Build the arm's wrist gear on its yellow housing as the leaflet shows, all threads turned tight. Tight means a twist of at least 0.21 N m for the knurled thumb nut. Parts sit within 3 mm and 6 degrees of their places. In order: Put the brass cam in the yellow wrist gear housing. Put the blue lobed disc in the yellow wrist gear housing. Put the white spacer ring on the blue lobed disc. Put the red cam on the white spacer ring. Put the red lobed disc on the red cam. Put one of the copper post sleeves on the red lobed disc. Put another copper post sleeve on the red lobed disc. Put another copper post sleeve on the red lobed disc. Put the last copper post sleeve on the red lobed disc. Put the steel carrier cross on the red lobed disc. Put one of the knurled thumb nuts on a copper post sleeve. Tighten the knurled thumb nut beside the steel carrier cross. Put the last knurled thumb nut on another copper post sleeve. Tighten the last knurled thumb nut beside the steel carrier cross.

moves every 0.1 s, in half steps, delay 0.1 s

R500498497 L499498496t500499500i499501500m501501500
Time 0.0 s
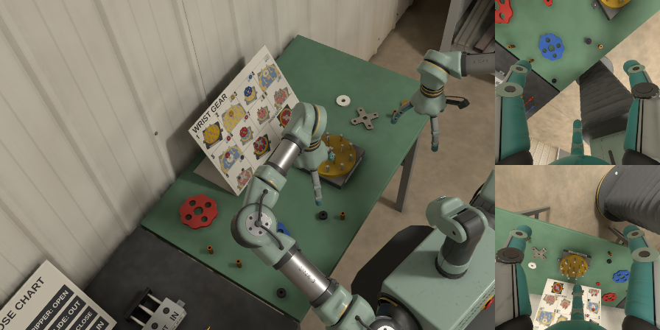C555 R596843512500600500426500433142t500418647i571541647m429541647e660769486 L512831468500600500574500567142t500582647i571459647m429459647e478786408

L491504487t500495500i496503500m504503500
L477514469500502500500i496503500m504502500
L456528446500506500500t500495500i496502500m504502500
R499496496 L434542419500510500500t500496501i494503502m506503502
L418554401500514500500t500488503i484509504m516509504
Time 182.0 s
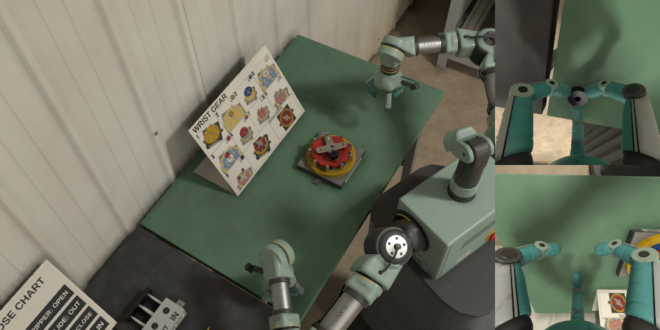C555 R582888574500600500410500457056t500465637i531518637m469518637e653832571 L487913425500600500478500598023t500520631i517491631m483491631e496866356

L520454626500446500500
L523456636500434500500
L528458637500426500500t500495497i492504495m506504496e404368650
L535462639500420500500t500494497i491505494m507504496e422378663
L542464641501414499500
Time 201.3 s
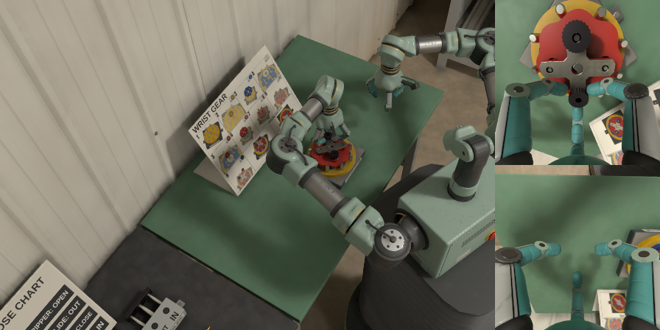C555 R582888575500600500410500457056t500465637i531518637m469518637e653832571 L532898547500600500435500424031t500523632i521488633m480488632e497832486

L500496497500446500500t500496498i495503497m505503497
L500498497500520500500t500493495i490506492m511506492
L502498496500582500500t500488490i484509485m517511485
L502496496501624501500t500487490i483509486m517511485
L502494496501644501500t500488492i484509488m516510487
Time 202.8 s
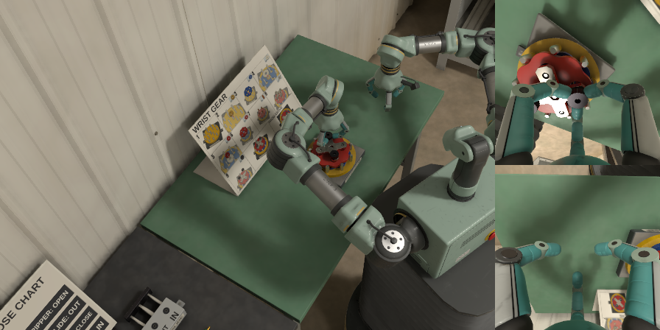C555 R582888575500600500410500457056t500465637i531518637m469518637e653832571 L532898547500600500471500596021t500519631i516491631m484490631e499825486

L503494497500654500500
L503494497500654500500
L503494497500654500500
L503494497500654500500
L503494497500654500500
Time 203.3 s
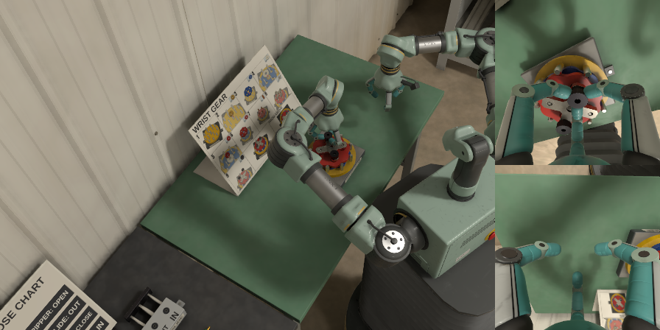C555 R582888575500600500410500457056t500465637i531518637m469518637e653832571 L532898547500600500567500574021t500519631i516491631m484490631e499823486

L503494497500654500500
L503494497500654500500
L503494497500654500500
L503494497500654500500
L503494497500654500500
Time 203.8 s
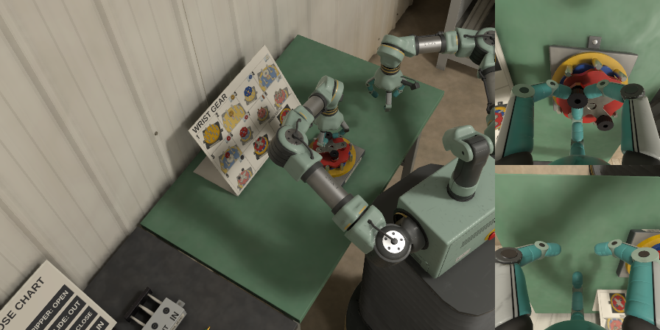C555 R582888575500600500410500457056t500465637i531518637m469518637e653832571 L532898547500600500598500480021t500519631i516491631m484490631e500822486

L503494497500654500500
L503494497500654500500
L503494497500654500500
L502494496500646500500
L502494496500608500500
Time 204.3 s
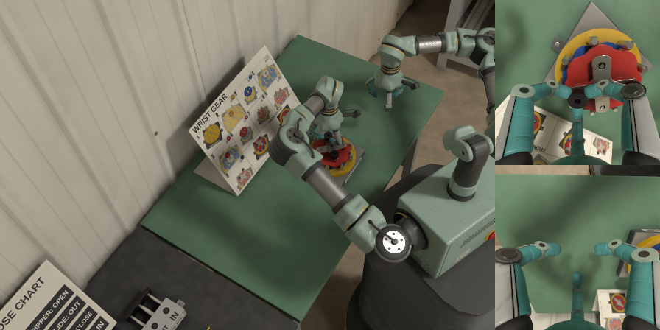C555 R582888575500600500410500457056t500465637i531518637m469518637e653832571 L532898547500600500534500406021t500519631i515491631m484491631e500821486

L502494496500564500500
hold
hold
Lt500488492i486510489m516511488
hold
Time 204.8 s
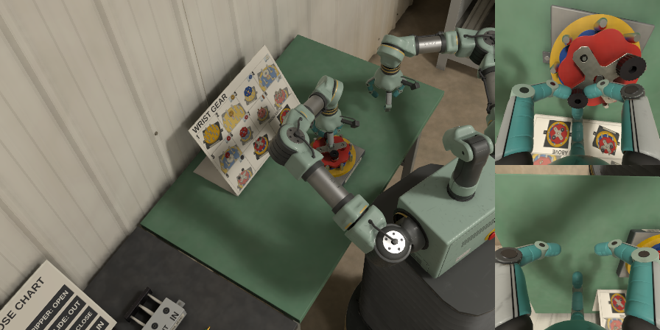C555 R582888575500600500410500457056t500465637i531518637m469518637e653832571 L532898547500600500506500400021t500519631i516491631m484491631e501821486

Lt500491494i489508492m512509491
L502494496501496501500t500497498i496503498m505503497
L502494496501486501500t500501500i500499500m500499500
L502494496500448500500t500502500i501499500m499499500
L502496496500406500500t500503499i502498499m498499499
L500498497500372500500
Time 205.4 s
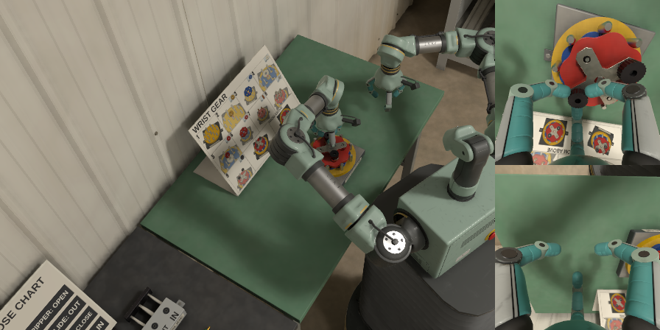C555 R582888575500600500410500457056t500465637i531518637m469518637e653832571 L532898547500600500527500404027t500521631i517490631m481488632e501821486

L500500497500356500500
L500498497500350500500
L499498496500348500500
L499498496500346500500t500500501
L499498496500346500500m500501500
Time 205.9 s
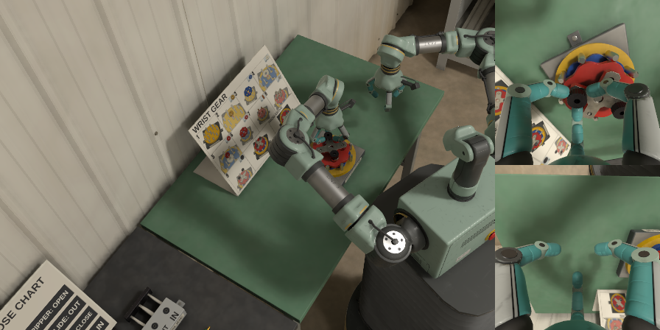C555 R582888575500600500410500457056t500465637i531518637m469518637e653832571 L532898547500600500595500469029t500523631i518489630m480488631e500822486

L500498497500346500500
L500498497501346501500
L500498497501348501500
L500496497500348500500
L500496497500348500500
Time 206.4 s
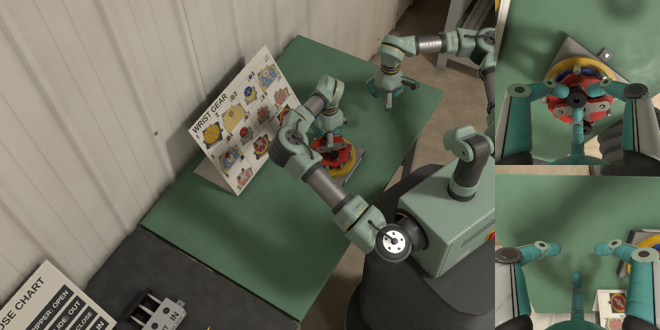C555 R582888575500600500410500457056t500465637i531518637m469518637e653832571 L532898547500600500575500566029t500523631i519488631m480489631e500823486

L500498497500346500500
L500498497500346500500
L502498496500346500500
L500496497501348501500i500501501
L500498497501348501500
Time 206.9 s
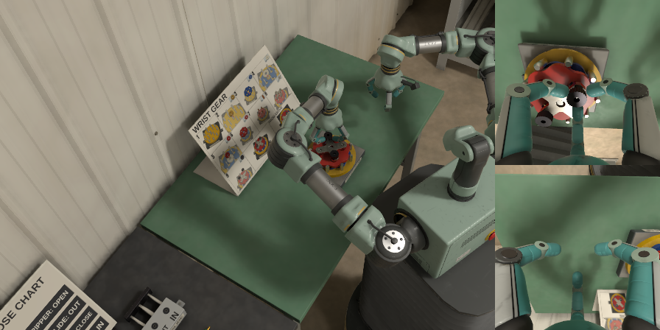C555 R582888575500600500410500457056t500465637i531518637m469518637e653832571 L532898547500600500482500598029t500523631i519489631m480489631e499825486

L500498497501348501500
L500498497500346500500i499500500
L499498496500346500500i499500499
L499498496500346500500
L500498497500346500500
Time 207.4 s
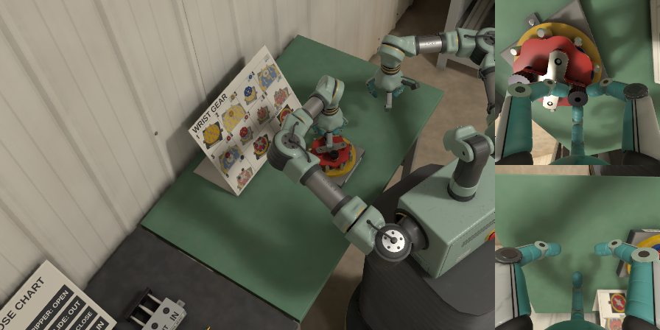C555 R582888575500600500410500457056t500465637i531518637m469518637e653832571 L532898547500600500407500535029t500523631i519489631m480489631e498828486

L500498497500348500500t500501501i501499501m500499501
L500498497500348500500i502499501m499499501e494528503
L500496497500348500500
L500496497500346500500
L500498497500354500500t500496501i497502501m503502501
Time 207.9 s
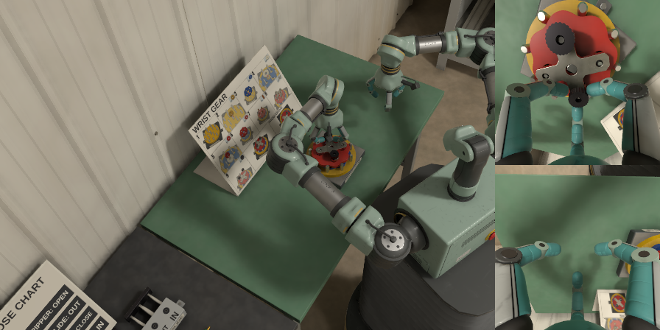C555 R582888575500600500410500457056t500465637i531518637m469518637e653832571 L532898547500600500421500438031t500524632i520488632m480488632e497832486

L500498497501392501500t500489501i491505501m509505501
L500498497501446501500t500496498i495503498m505503498
L502498496500520500500t500492494i490506492m510506492
L502500496500582500500t500487489i484509485m516511484
L502496496500624500500t500486490i483510486m517511485
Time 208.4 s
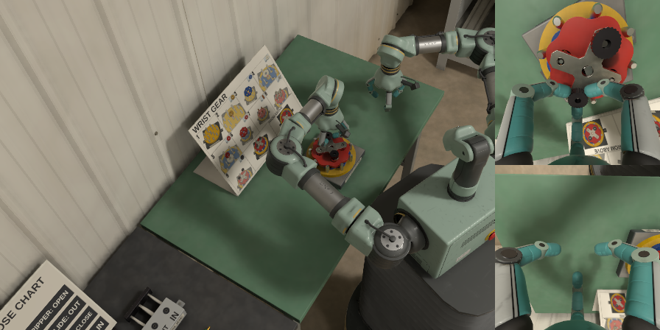C555 R582888575500600500410500457056t500465637i531518637m469518637e653832571 L532898547500600500442500419022t500519632i516491631m484490631e497833487

L502494496501644499500i485509488m516510487
L500494497501650499500t500488492
L501494499500652500500
L501494499500652500500
L501494499500654500500
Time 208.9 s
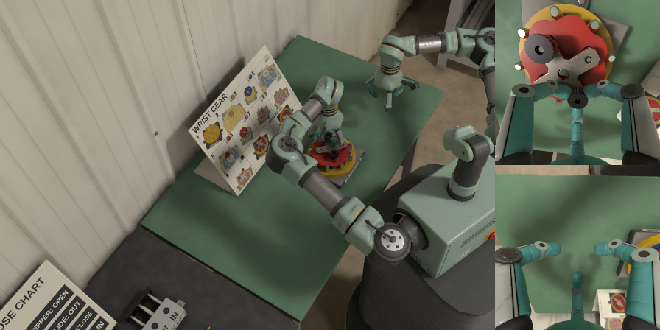C555 R582888575500600500410500457056t500465637i531518637m469518637e653832571 L532898547500600500400500504021t500519631i516491630m484490630e497829486

L501494499500654500500
L501494499500654500500
L503494497501654499500
L503494497501654499500
L503494497501654499500
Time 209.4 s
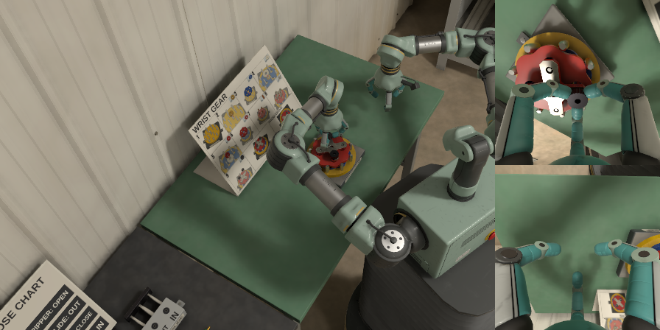C555 R582888575500600500410500457056t500465637i531518637m469518637e653832571 L532898547500600500452500588021t500519631i516491630m484490630e498827486

L503494497500654500500
L503494497501654501500
L503494497500654500500
L503494497500654500500
L503494497500654500500
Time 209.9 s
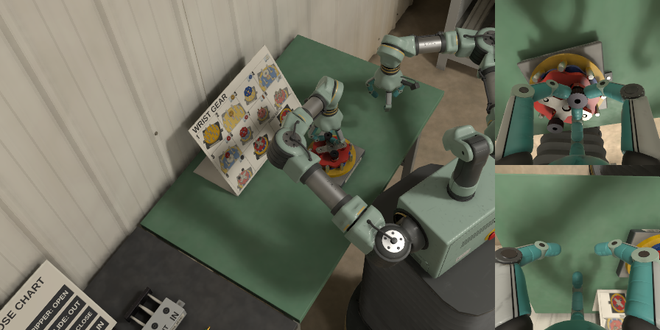C555 R582888575500600500410500457056t500465637i531518637m469518637e653832571 L532898547500600500551500586021t500519631i516491630m484490630e499824486

L503494497500654500500
L503494497500654500500
L503494497500654500500
L503494497500654500500
L503494497500654500500
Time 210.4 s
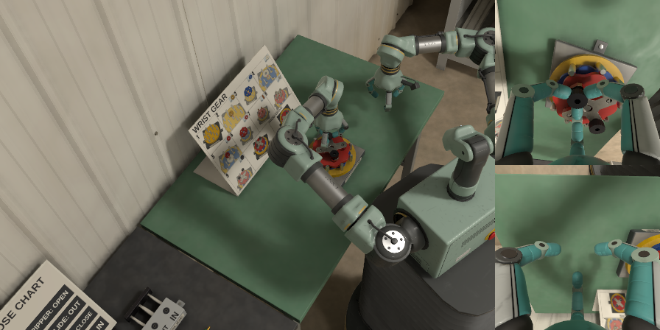C555 R582888575500600500410500457056t500465637i531518637m469518637e653832571 L532898547500600500600500501021t500519631i516490630m484490630e500823486

L503494497500654500500
L503494497500654500500
L503494497500654500500
L503494497500654500500
L503494497500648500500
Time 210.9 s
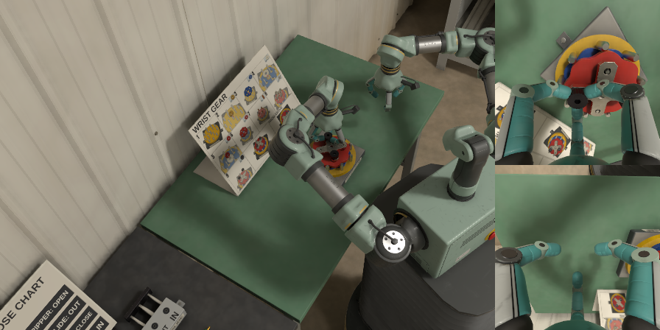C555 R582888575500600500410500457056t500465637i531518637m469518637e653832571 L532899547500600500552500414021t500519631i516490630m484490630e501822486

L502494496500608500500
L502494496500564500500i485510489m515511488
hold
hold
hold
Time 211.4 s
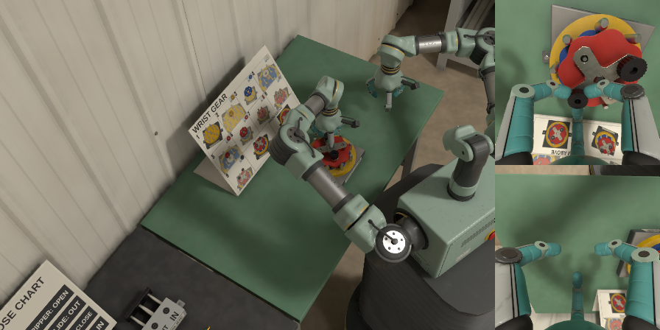C555 R582888575500600500410500457056t500465637i531518637m469518637e653832571 L532899547500600500506500400021t500519631i515491630m483491631e501821486

hold
L502494496501496499500t500491495i489508492m513508491
L502494496501486499500t500497498i496503497m505503497
L502494496500448500500t500501500i501500500m499500500
L502496496500404500500t500502500i501499500m499500500
L502496496500370500500t500503500i502498500m498500500
